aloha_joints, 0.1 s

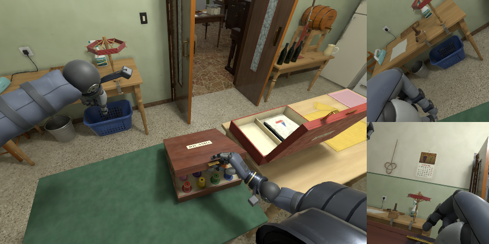R joints -34 49 -6 97 -150 -38 -147, 413 -340 1027, 72 49 -49, 61 -12 78, 10, tips 16 29 125, 15 62 125, 7 45 67, -10 42 60, -22 40 54. L joints 88 12 -81 80 47 -83 70, 654 -10 1258, 9 1 -100, -100 -5 -9, 0, tips 14 -39 124, 19 -50 125, 6 -44 68, -10 -41 61, -21 -40 55. Torso joints 908. Base. Head -28 43. Camera 123 -39 1625, 65 -34 -68, -47 -88 0
[1.539, 0.212, -1.417, 1.398, 0.827, -1.452, 1.220, 0.00, 0.014, -0.039, 0.124, 0.019, -0.050, 0.125, 0.006, -0.044, 0.068, -0.010, -0.041, 0.061, -0.021, -0.040, 0.055, -0.593, 0.847, -0.098, 1.701, -2.623, -0.664, -2.558, 0.10, 0.016, 0.029, 0.125, 0.015, 0.062, 0.125, 0.007, 0.045, 0.067, -0.010, 0.042, 0.060, -0.022, 0.040, 0.054, 0.908, 0.000, 0.000, 0.000, -0.489, 0.751]

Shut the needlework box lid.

[1.539, 0.213, -1.417, 1.399, 0.827, -1.452, 1.220, 0.00, 0.014, -0.043, 0.122, 0.019, -0.052, 0.125, 0.006, -0.044, 0.069, -0.010, -0.042, 0.061, -0.021, -0.040, 0.055, -0.567, 0.849, -0.157, 1.650, -2.612, -0.733, -2.583, 0.06, 0.015, 0.032, 0.124, 0.015, 0.062, 0.125, 0.007, 0.044, 0.072, -0.010, 0.041, 0.064, -0.021, 0.039, 0.058, 0.908, 0.000, 0.000, 0.000, -0.489, 0.751]
